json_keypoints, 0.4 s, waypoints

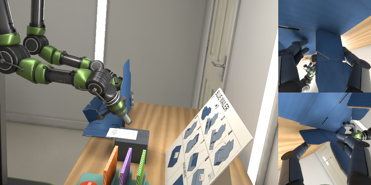R 569 -129 67, 7 81 -59, -75 43 51, 63, tips 0 -41 145, 12 40 147, -12 39 147. L 538 87 37, 39 -62 -68, 91 35 21, 83, tips 0 51 146, 12 -50 146, -12 -49 146. Base. Camera 722 -1307 503, -7 96 -27, 99 10 9
{"right": {"points": [560.5, -225.5, 137.1, 600.4, -146.6, 45.8, 538.1, -110.5, 88.0], "thumb": [0.0, -41.1, 145.4], "index": [11.5, 39.7, 146.8], "middle": [-11.5, 39.3, 146.5]}, "left": {"points": [490.5, 161.2, 119.1, 584.9, 105.6, 47.9, 490.8, 69.1, 26.4], "thumb": [0.0, 50.7, 145.6], "index": [11.5, -50.2, 145.9], "middle": [-11.5, -49.1, 146.4]}, "base": [0.0, 0.0, 0.000]}

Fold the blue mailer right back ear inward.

{"right": {"points": [506.1, -210.5, 138.6, 545.5, -139.6, 40.8, 497.2, -92.9, 91.1], "thumb": [0.0, -41.3, 145.4], "index": [11.5, 40.0, 146.8], "middle": [-11.5, 38.7, 146.3]}, "left": {"points": [488.1, 156.9, 114.9, 582.7, 102.4, 44.1, 490.9, 68.6, 19.4], "thumb": [0.0, 48.7, 146.1], "index": [11.5, -47.8, 146.7], "middle": [-11.5, -49.3, 146.3]}, "base": [-0.3, 0.0, 0.000]}
